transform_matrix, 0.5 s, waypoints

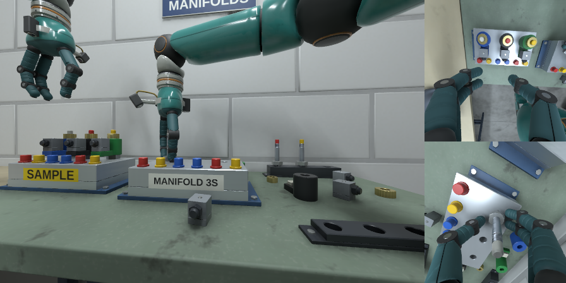R 502 141 76, 0 1 -100, 87 49 0, 34, tips 0 -26 146, 12 25 147, -12 25 147. L 462 397 217, 0 0 -100, 0 -100 0, 44, tips 0 32 146, 12 -30 147, -12 -30 147. Base. Head 6 0. Camera 183 9 104, 99 10 0, 10 -99 0
right matrix: -0.494 0.870 0.001 0.502 0.870 0.494 0.005 0.141 0.004 0.003 -1.000 0.076; gripper: 0.034; thumb: 0.000 -0.026 0.146; index: 0.012 0.025 0.147; middle: -0.012 0.025 0.147
left matrix: 1.000 0.000 0.004 0.462 0.000 -1.000 -0.005 0.397 0.004 0.005 -1.000 0.217; gripper: 0.044; thumb: 0.000 0.032 0.146; index: 0.012 -0.030 0.147; middle: -0.012 -0.030 0.147
base: 0.000 0.000 0.000
head: 0.103 0.002

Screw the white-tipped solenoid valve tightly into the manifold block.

right matrix: -1.000 -0.028 -0.001 0.504 -0.028 1.000 0.006 0.140 0.001 0.006 -1.000 0.076; thumb: 0.000 -0.025 0.146
left matrix: 1.000 0.000 0.006 0.463 0.000 -1.000 -0.005 0.397 0.006 0.005 -1.000 0.218; gripper: 0.045
head: 0.103 0.000
